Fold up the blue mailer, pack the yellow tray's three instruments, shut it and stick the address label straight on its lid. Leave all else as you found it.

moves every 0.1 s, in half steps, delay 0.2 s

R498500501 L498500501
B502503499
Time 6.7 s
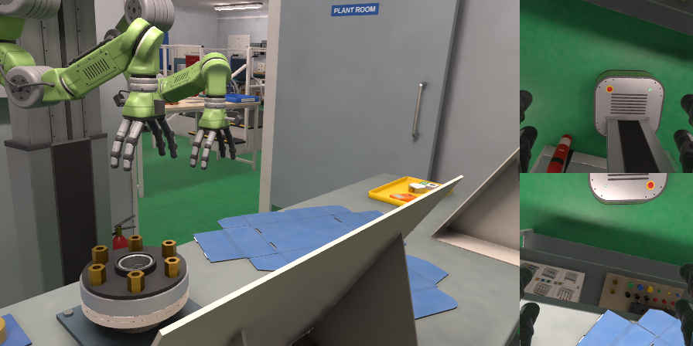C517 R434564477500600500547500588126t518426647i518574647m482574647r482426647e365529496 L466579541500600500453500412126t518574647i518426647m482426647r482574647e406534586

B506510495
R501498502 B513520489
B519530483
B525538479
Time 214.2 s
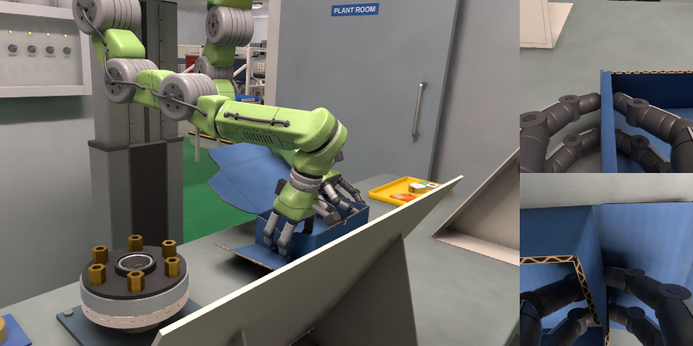C517 R513599440481597517435500424000t518491644i518503642m482506643r482493643e460528468 L556594479562556446434502425006t519510645i518488645m482489644r482511644e472555575

L498504501507496485500
L499498498505496490500
L502492495503498490500m500503499r500491497
Lm500502499
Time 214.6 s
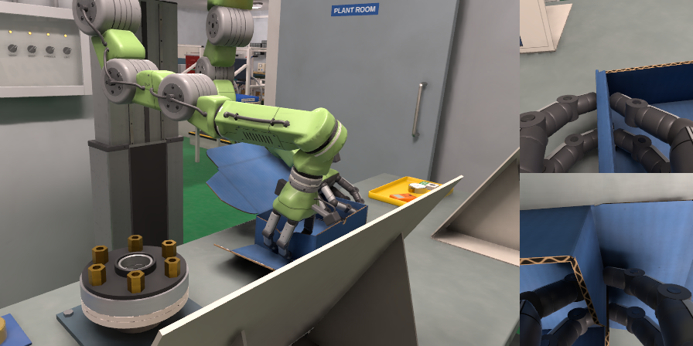C517 R513599440481597517435500424000t518491644i518503642m482506643r482494643e460528468 L555594480565558450433513427006t519509644i518487645m482492644r482513645e472555575

hold
hold
L503502497500500496500
hold
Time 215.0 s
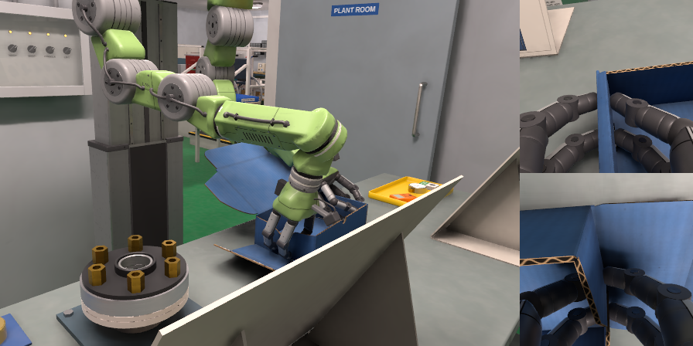C517 R513599440481597517435501424000t518491644i518503642m482506643r482494643e460528468 L555592480566557451433515427006t519509644i518487645m482492644r482514645e472555574

hold
L503508497498500494500
L504514499
L504518499497500493500m500501500
L503520497
L504524499497500493500
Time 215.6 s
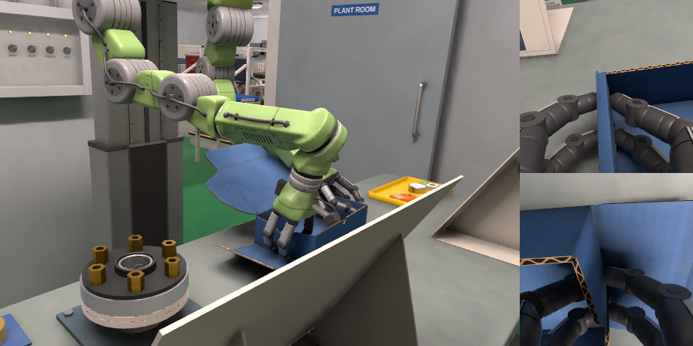C517 R513599440481597517435500424000t518491644i518503642m482506643r482494643e460528468 L556593480566557451433515427006t519509644i518487645m482492643r482514646e472556575

L504530500495498491500t500499499m500503499r500491497
L503536501
L503544503496498489500
L505548502495498487500
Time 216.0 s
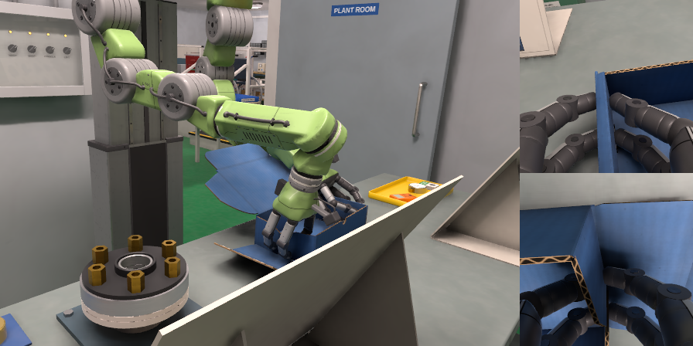C517 R512599440481597517435500424000t518491644i518503642m482506643r482494643e460528468 L556593480566556450433514427006t519509644i518487645m482492644r482514645e472556575

L506554504494496485500
L507560506497498482500
L505564507
L504566505
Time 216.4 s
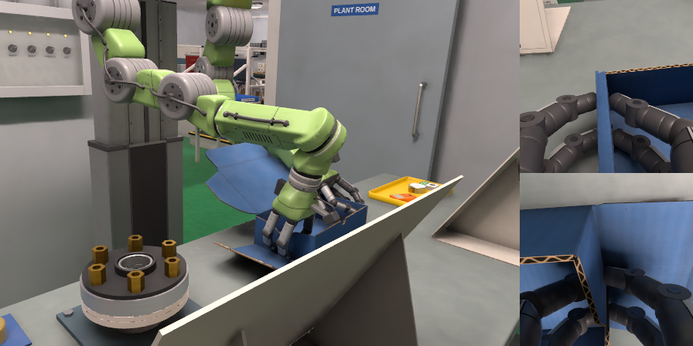C517 R512599440480597517435500424000t518491644i518503642m482506643r482494643e460528468 L555594479565556448433509426006t519509644i518487645m482491644r482512645e472555575

L504566505504504475500
hold
hold
hold
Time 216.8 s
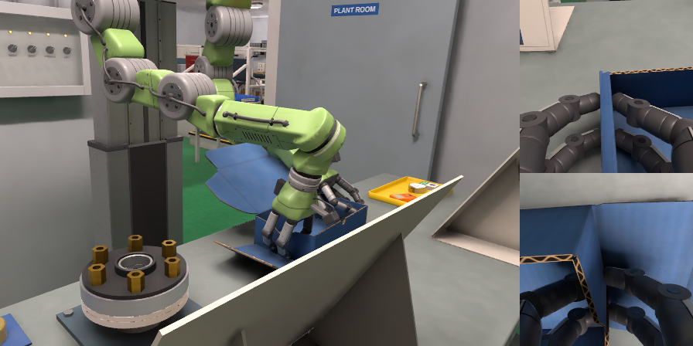C517 R512599440481597517435500424000t518491644i518503642m482506643r482494643e460528468 L556593480565555448434507425006t519511644i518489645m482492644r482513645e472555575

R495520504500500500500t500518491i500478486m500476485r500526485
R504506494t500517492i500479487m500477486r500525486 L504506494500500500500
R506506493
L515504494i500507497m500505497
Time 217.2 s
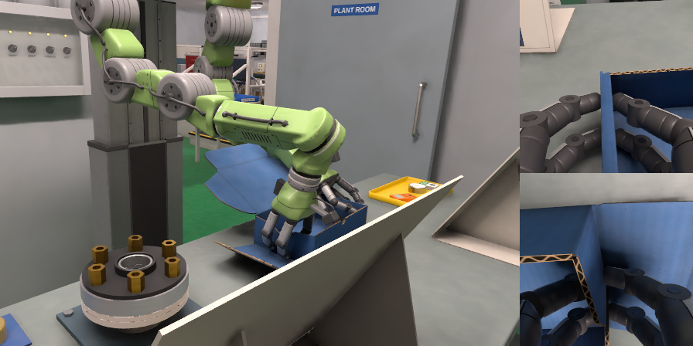C517 R512598440481597516435500424000t518490644i518503642m482506643r482493643e459528469 L556593480566555448434507425006t519511644i518489645m482492644r482514645e472555575

R498506501501500502500 Lr500493497
Li500506498m500503499
Rt501515493i500481489m500479488r500523488 Li500505498m500501500r500491497
Rt500513493i500483490m500481489r500521489
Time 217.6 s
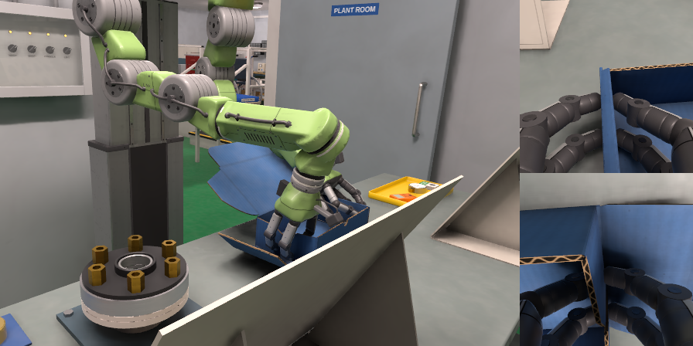C517 R513598438481597517435500424000t518491644i518504643m482506643r482494643e460528468 L556594478563558448433507426006t519511645i518489644m482492643r482514646e473555574

R495506504500500500500t500512494i500485491m500483490r500519490
R496504506497500497500t500511495i500486492m500483492r500518491 Lr500490496
R496502506496498495500t500507497i500490495m500489495r500512495
R496500506493498494500t500502499i500497499m500497499r500503499
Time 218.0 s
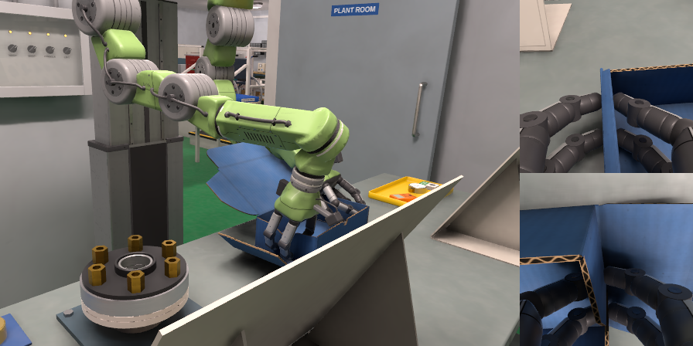C517 R513598439481597517435500424000t518491644i518504643m482507643r482493644e460528468 L556594478564557448433507426006t519511645i518489644m482492643r482514646e472555575

R496500506493498492500t500499500i500501500m500501500r500499500
R496498508493498492500t500499500r500499500
R498498505493498492500i500499500m500499500 L501504504499498496500
R500496504493498492500i500500499m500499500
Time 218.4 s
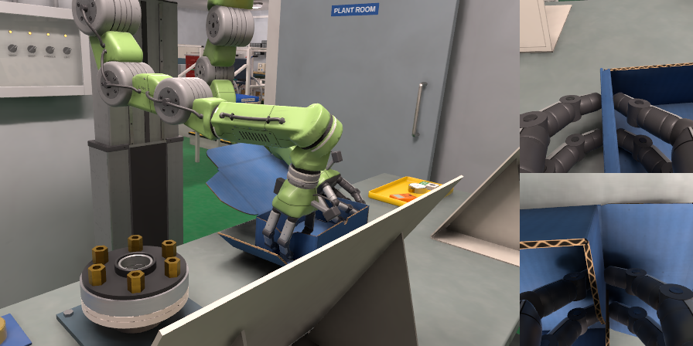C517 R513598439485598512436500423000t518489644i518505643m482508644r482492644e456530471 L556594479564557448433507426006t519511645i518490644m482492643r482514645e472555575

R500494504493498492500t500497500i500503500m500502500r500497500
R499488503t500491501i500512501m500510501r500489501
R499476503497500497500t500491502i500514503m500513502r500488502
R500452500t500495502m500509502r500491502
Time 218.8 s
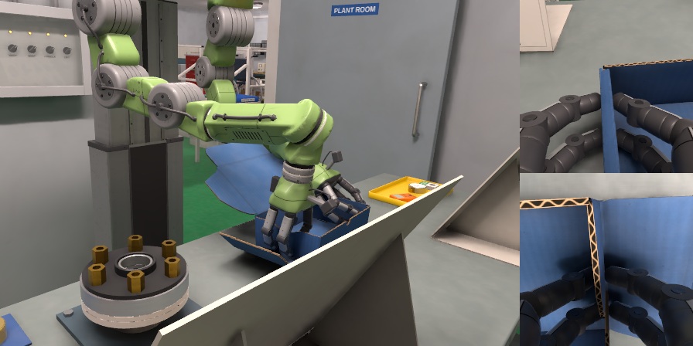C517 R513597440491599507437500422003t518488645i518507643m482509644r482491644e452533474 L556594479564557448434507425006t519511644i518489644m482492644r482514645e472555575

R501432502
R503416501i500502501 L501504502
R508418505500506500500i500500501r500500501
R522434513502522499500m500499500r500501500
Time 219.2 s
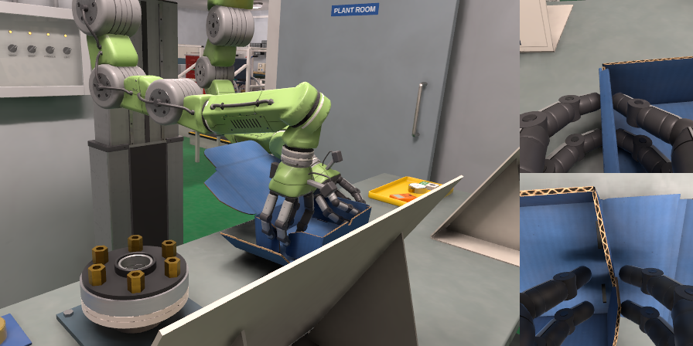C517 R513588440493600506437500422024t518480647i518520646m482520646r482480646e451530475 L556594479564557448434507425006t519511644i518489644m482492644r482514645e472555575

R538456522502544499500t500503500i500497500m500497500r500503500
R557476532504570499500t500504499i500495499m500495499r500505499
R573486541504588499500t500501500i500499500m500499500r500501500
R581492547503594497500t500501500i500499500m500499500r500501500
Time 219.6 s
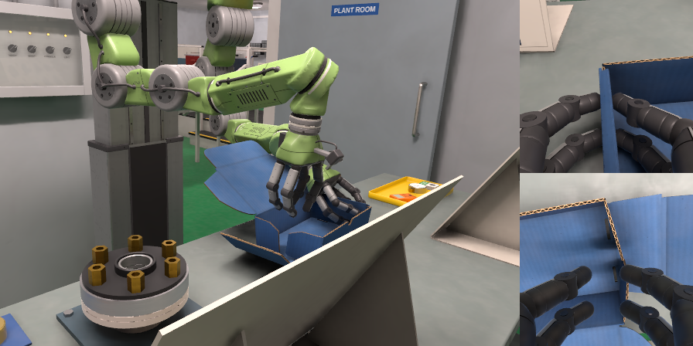C517 R518574442494600507426501433023t518481647i518520647m482519646r482480647e454524474 L556594479564557448434507425006t519511644i518489644m482492644r482514645e472555575

R582494548503596497500t500507498i500490497m500491497r500510497
R580494549502596495500t500503500i500497500m500498500r500503500
R580494549502596495500t500504501i500497501m500497501r500503501
R579496552502598495500t500502501i500498502m500499502r500501502
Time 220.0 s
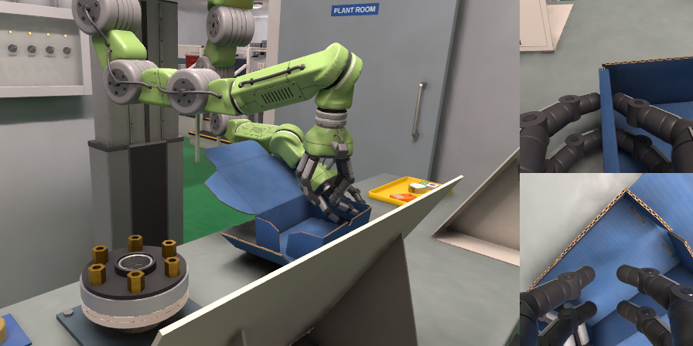C517 R534572451501599511400502491015t518484646i518515646m482515646r482485646e464526475 L556594479564557448434507425006t519511644i518489644m482492644r482514645e472555575

R573500554504590494500t500505501i500496501m500497501r500504501
R560504552506562498500t500506500i500494500m500495500r500505500
R549510550506536500500t500506500i500494500m500495500r500506500
R540514551507522502500t500505500i500495500m500495500r500506500
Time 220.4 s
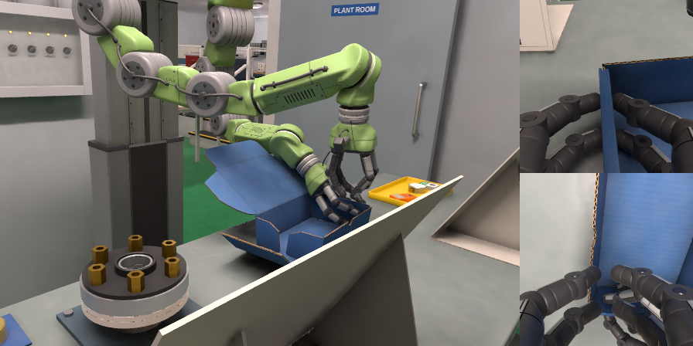C517 R550572461510599509416504555006t518489647i518511647m482512647r482488647e472527479 L556594479564557449434507425006t519511644i518489644m482492644r482514645e472555575

R534518551509518501500t500502499i500498499r500503499
R530516546507516502500t500508496i500488494m500490495r500510495
R522512537506512500500t500505498i500492497m500494498r500505498
R512506521504508499500t500505498i500492497m500494498r500506498
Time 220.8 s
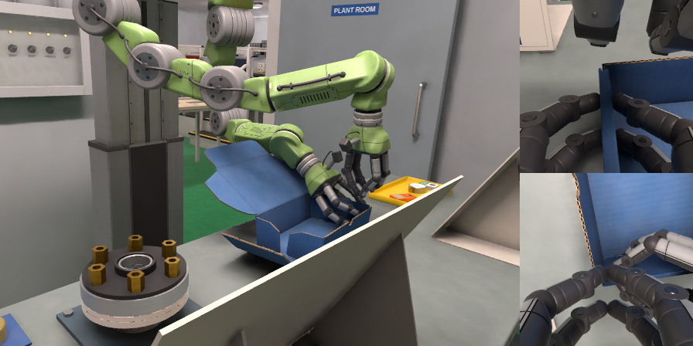C517 R560574472510599512430499571000t518494648i518507648m482508647r482494647e479523483 L556594479564557449434507425006t519511644i518489644m482492644r482514645e472555575

hold
hold
Ri500493497m500495497
Rt500504498r500505497 Lr500491497
